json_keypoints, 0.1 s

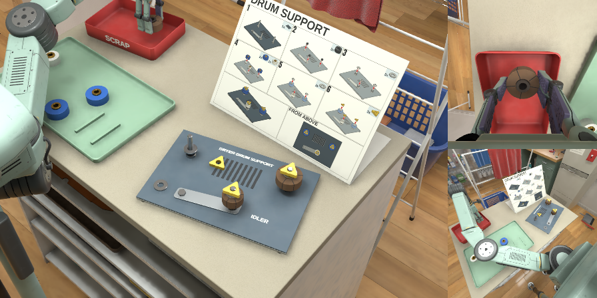R 816 220 78, 0 0 -100, -99 -17 0, 55. Base. Camera -75 -801 980, 52 44 -73, 65 -76 0
{"arm": {"points": [816.1, 219.5, 197.8, 853.5, 226.0, 77.9, 779.4, 213.5, 77.6]}, "base": [0.0, 0.0, 0.000]}

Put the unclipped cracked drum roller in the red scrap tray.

{"arm": {"points": [816.0, 218.2, 182.7, 849.0, 223.7, 62.8, 783.8, 213.0, 62.6]}, "base": [-0.2, -0.1, 0.000]}
